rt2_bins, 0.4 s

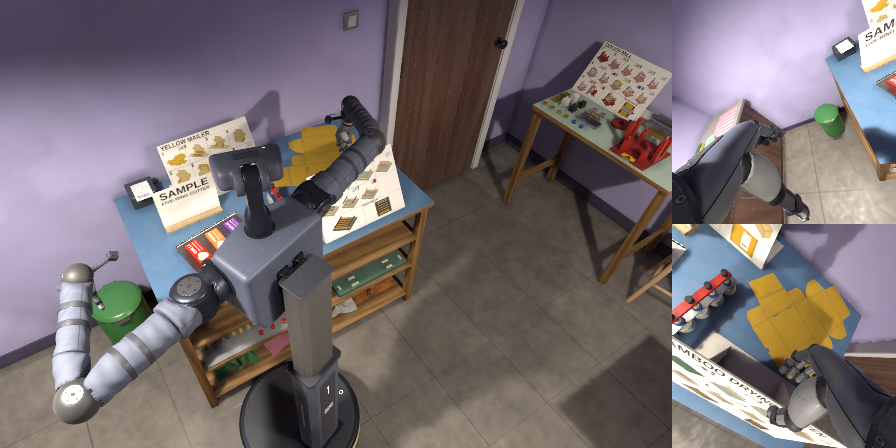R 323 -731 1109, -47 16 -87, 82 -28 -50, 50, tips 15 14 124, 21 79 126, 4 80 125, -12 80 122, -27 82 109. L 417 367 1222, 0 0 -100, -100 0 0, 96, tips 15 12 123, 21 -106 124, 4 -106 125, -13 -107 122, -28 -104 102. Base. Camera -637 530 2397, 42 -52 -74, -78 -63 0

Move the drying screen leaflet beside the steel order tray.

0 106 136 96 128 128 128 121 128 128 128 128 128 128 128 128 128 128 128 128 128 128 128 128 128 128 128 128 128 0 128 128 128 128 128 128 128 128 128 128 128 128 128 128 128 128 128 128
